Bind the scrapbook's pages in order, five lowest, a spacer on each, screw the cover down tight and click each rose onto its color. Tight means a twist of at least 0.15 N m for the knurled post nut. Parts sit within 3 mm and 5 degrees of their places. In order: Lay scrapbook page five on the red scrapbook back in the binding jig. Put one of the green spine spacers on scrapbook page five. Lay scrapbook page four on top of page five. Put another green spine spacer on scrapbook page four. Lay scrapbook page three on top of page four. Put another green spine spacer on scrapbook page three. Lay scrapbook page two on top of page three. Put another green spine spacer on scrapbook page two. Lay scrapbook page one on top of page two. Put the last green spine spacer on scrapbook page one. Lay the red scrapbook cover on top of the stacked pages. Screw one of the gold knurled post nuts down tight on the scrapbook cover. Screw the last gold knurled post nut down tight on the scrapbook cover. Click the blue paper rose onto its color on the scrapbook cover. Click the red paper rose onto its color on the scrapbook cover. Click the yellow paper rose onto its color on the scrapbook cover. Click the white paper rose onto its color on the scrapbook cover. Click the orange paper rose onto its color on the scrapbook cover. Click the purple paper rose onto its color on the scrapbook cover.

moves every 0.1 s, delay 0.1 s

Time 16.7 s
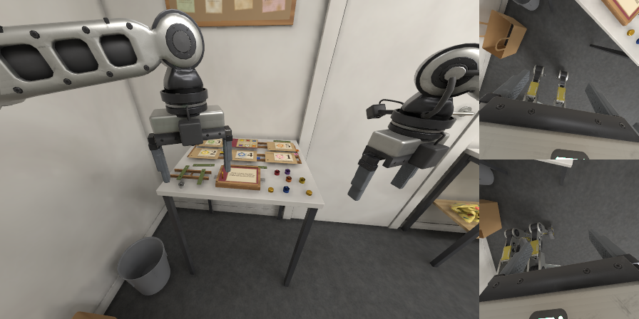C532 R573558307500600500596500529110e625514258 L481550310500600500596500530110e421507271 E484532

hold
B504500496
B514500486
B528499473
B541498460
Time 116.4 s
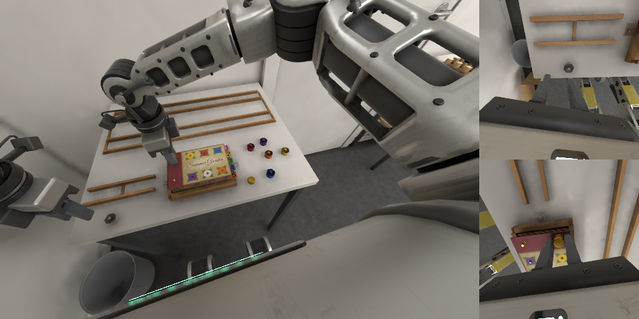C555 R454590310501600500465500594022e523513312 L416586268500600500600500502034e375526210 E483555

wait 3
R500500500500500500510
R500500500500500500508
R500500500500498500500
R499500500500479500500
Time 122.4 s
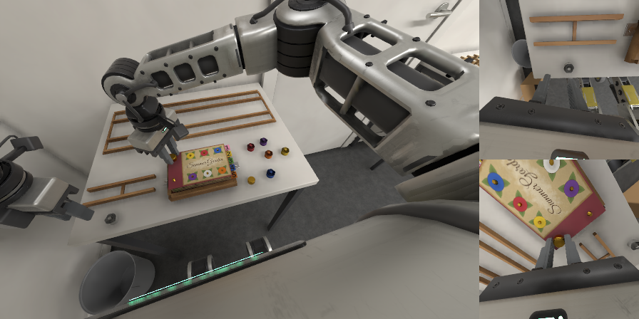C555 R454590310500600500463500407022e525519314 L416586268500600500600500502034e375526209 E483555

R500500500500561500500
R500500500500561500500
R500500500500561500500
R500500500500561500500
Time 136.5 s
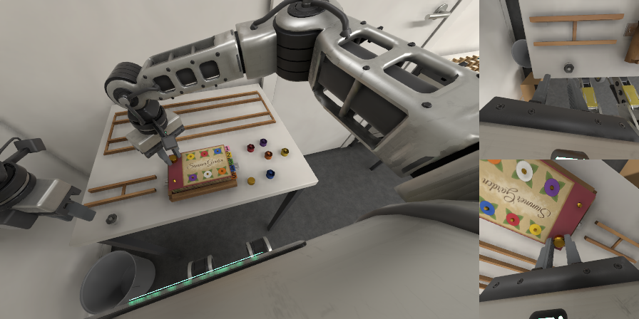C555 R454592310500600500435500424022e525521314 L416587268500600500600500502034e375526210 E483555

R500500501500562500500
R500500501500561500500
R500500500500561500500
R500500499500562500500
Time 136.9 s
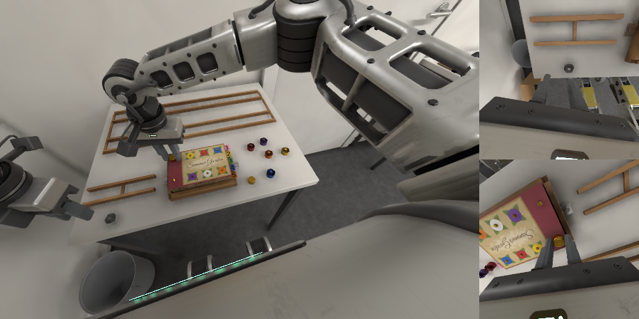C555 R454590310499600500400499504023e524517314 L416586268500600500600500502034e375526209 E483555

R500500500500562500500
R500500500500561500500
R500500500500552500500
R499500500500530500500
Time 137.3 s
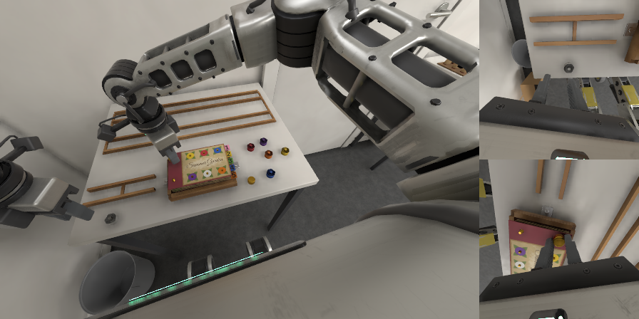C555 R454590310500600500441500581023e523515313 L416586268500600500600500502034e375526210 E483555

hold
hold
R500500501500500500510
R500500501500500500508
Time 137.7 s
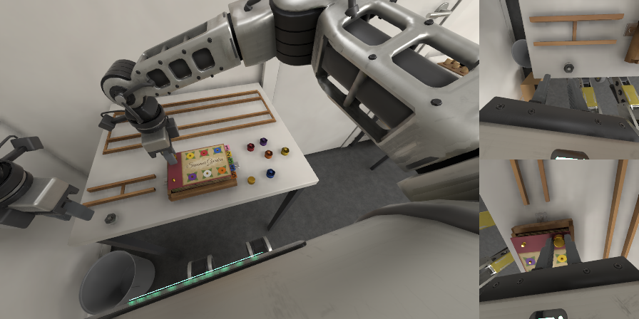C555 R454590310500600500464500593022e523514313 L416586268500600500600500502034e375526210 E483555

R500500500500498500500
R500500499500480500500
R500500499500456500500
R501501500500443500500
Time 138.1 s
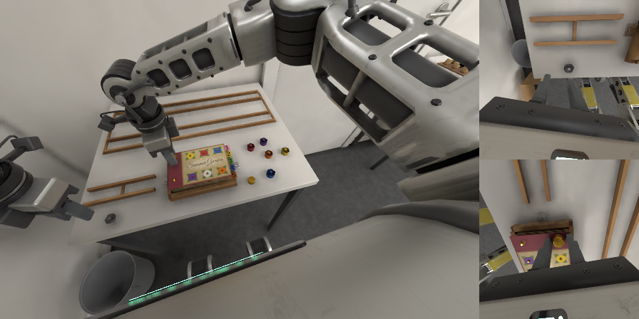C555 R454590310500600500454500589030e523514313 L416586268500600500600500502034e375526210 E483555

R500500500500440500500
R500500500500439500500
R500500500500440500500
R500500500500459500500
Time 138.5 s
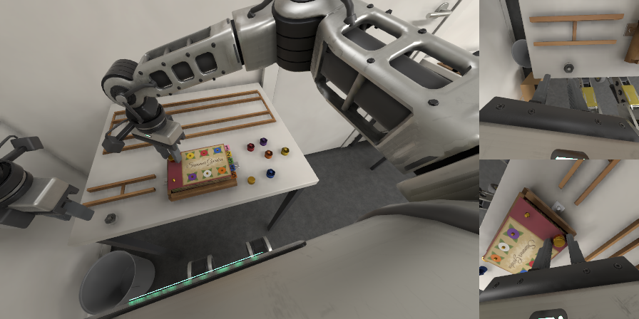C555 R454590310500600500403500522030e524517314 L416586268500600500600500502034e375526210 E483555

R500500500500483500500
hold
hold
R500500501500500500470
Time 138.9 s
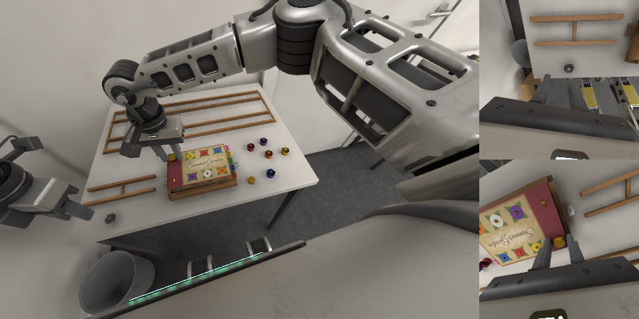C555 R454591310500600500401500485030e524518314 L416586268500600500600500502034e375526210 E483555

hold
R500500500
hold
R500500500500502500500
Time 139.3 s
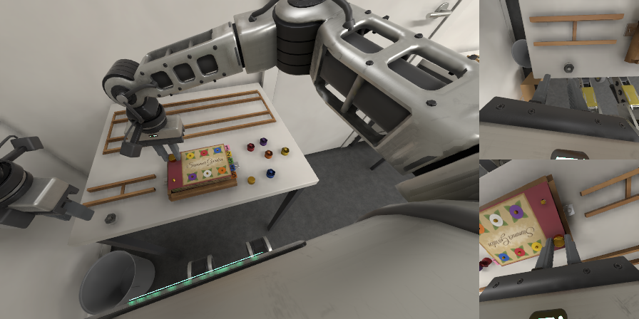C555 R454591310500600500401500485022e524518314 L416586268500600500600500502034e375526209 E483555

R500500500500521500500
R500500500500544500500
R500500500500495500500
hold
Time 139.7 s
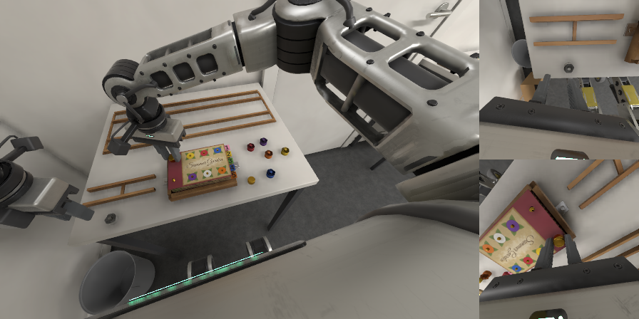C555 R454591310500600500402500518023e524518314 L416586268500600500600500502034e375526209 E483555

hold
hold
hold
R500500500500517500500
R500500500500535500500
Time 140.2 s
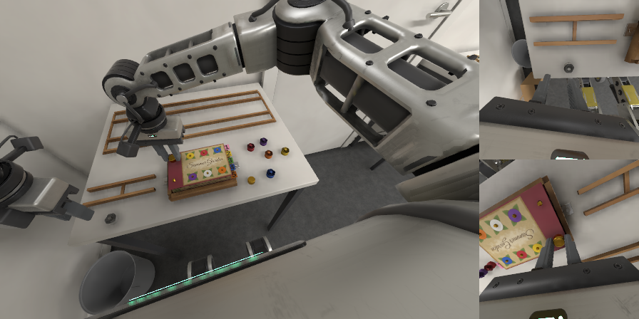C555 R454591310500600500400500492022e524518314 L416586268500600500600500502034e375526210 E483555

R500500500500543500500
R500500500500544500500
R500500500500544500500
R500500500500544500500
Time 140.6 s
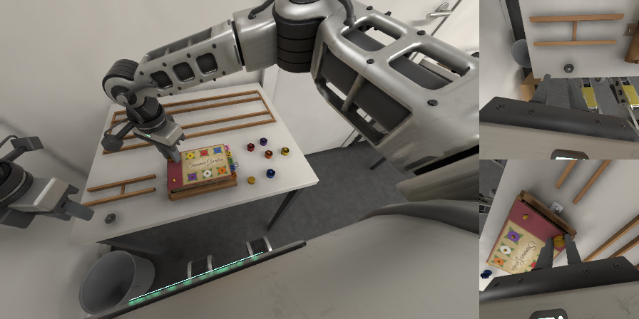C555 R454591310500600500412500547022e524517314 L416586268500600500600500502034e375526210 E483555

R500500500500544500500
R500500500500541500500
R500500500500526500500
R500500500500510500510
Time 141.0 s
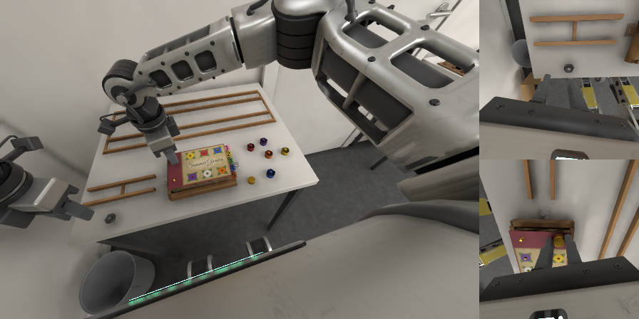C555 R454591310500600500456500590023e524516313 L416586268500600500600500502034e375526210 E483555

hold
hold
hold
R500498500
R502492499
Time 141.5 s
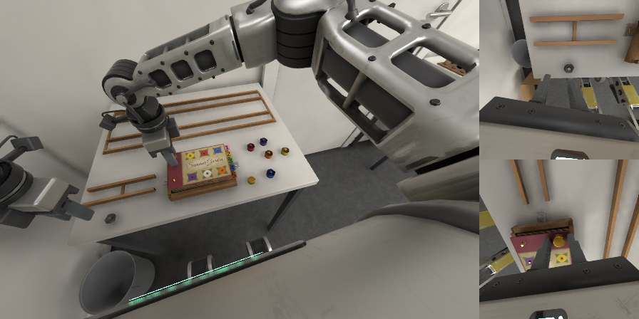C555 R454591310500600500464500593033e524515313 L416586268500600500600500502034e375526210 E483555

R505486499500498500500
R508489498500489500500
R511495498500478500500
R517500497500468500500
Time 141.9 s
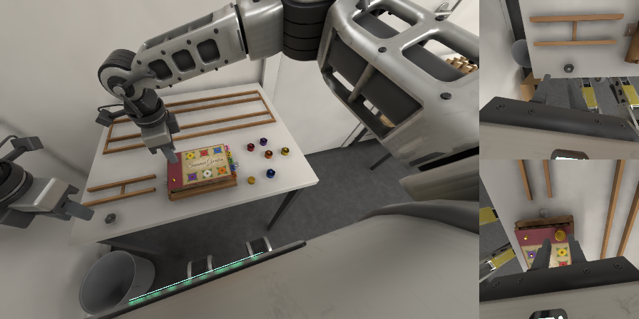C555 R456586310500600500458500591033e526513314 L416586268500600500600500502034e375526210 E483555

R523501496500462500500
R527501494500458500500
R528501494500456499500
R529501494500455499500
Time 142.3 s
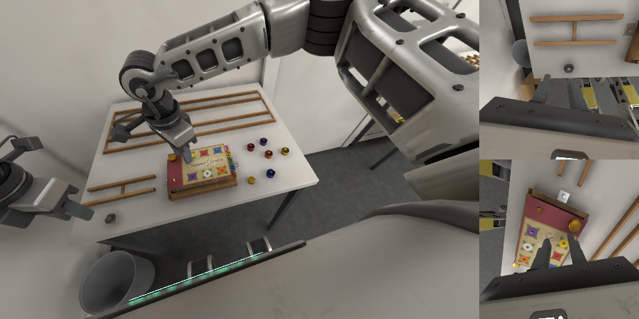C555 R465586308500600500417499556033e535512317 L416586268500600500600500502034e375526209 E483555

R529501494500455500500e525497504
R529501494500455500500
R528501494500455499500
R528501494500456499500
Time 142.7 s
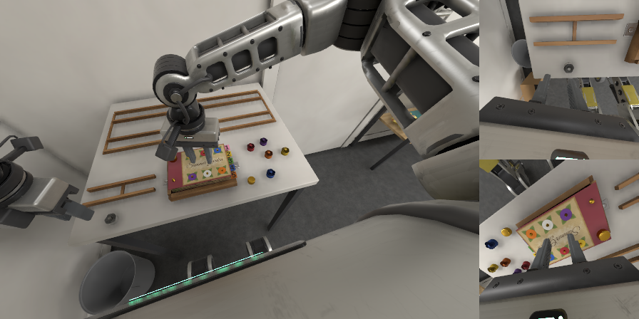C555 R478587306499600501400500493033e546512319 L416586268500600500600500502034e375526209 E483555

R528501494500456500500
R529501494499455500500
R529501494500455499500
R529501494500455499500e525498497
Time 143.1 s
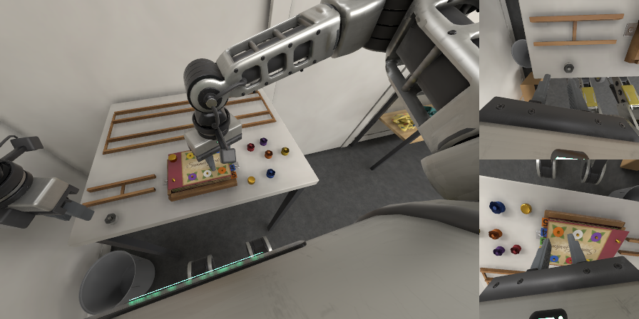C555 R490587303499600500425500433033e558513320 L416586268500600500600500502034e375526209 E483555

R528501494500455499500
R528501494500455500500
R528501494500456500500
R524500495500462500500
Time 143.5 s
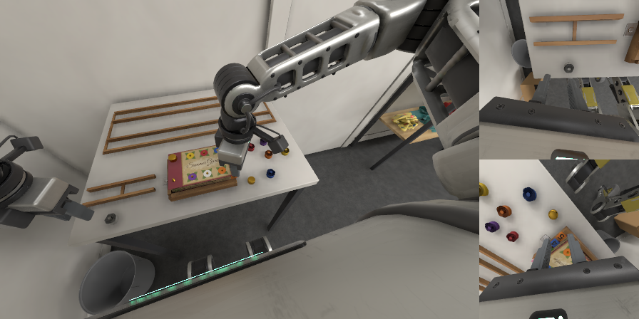C555 R502588301500600500482500402033e569512318 L416586268500600500600500502034e375526209 E483555

R518500496500470499500
R510501498500483499500
hold
R500500500499499500500
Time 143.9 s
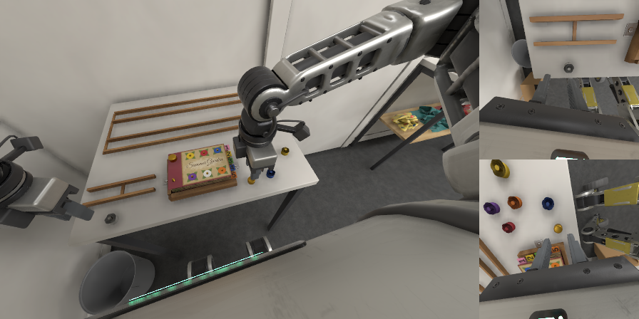C555 R510588299500600501526501403033e577513317 L416586268500600500600500502034e375526209 E483555

hold
R500500500
hold
R500502500
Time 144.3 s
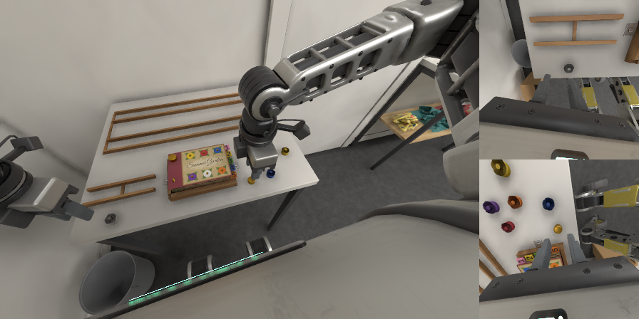C555 R510588299500600500527500404033e578513316 L416586268500600500600500502034e375526209 E483555

R500509500e497501501
R500518501
R500526502
R500530502501501500500
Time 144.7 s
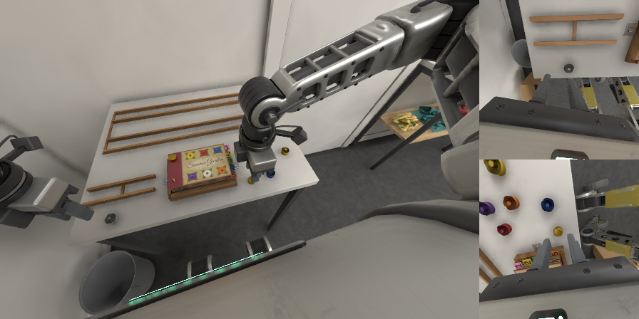C555 R510593299500600500527500404033e577514317 L416586268500600500600500502034e375526210 E483555

R501526501
R500519500500500500500
R500510500
R500503500500500500467
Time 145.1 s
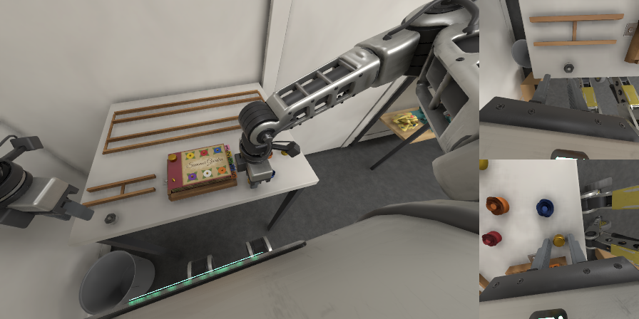C555 R510603300500600500526500403033e575521318 L416586268500600500600500502034e375526209 E483555

R500500500
hold
hold
R500498500
R500488500
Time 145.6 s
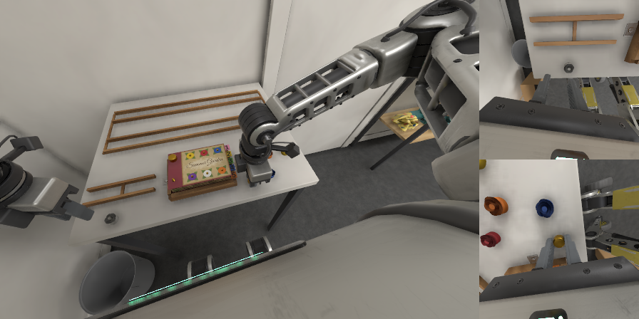C555 R510603300500600500526500403021e575521318 L416586268500600500600500502034e375526209 E483555

R500477500
R499469500
R497466500500498500500e503478497
R492474499500487500500
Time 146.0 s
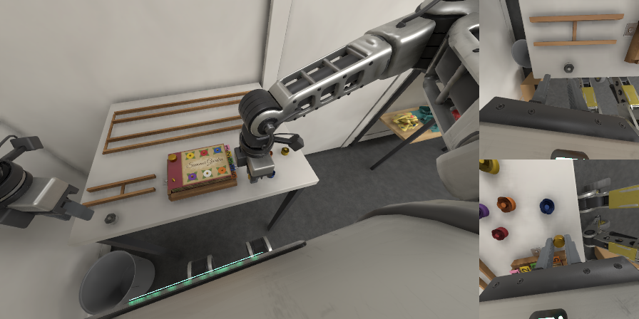C555 R510595300500600500526500403021e576517317 L416586268500600500600500502034e375526210 E483555

R485485498500474500500
R478492497500464499500
R473494497500457500500
R471496497500454500500
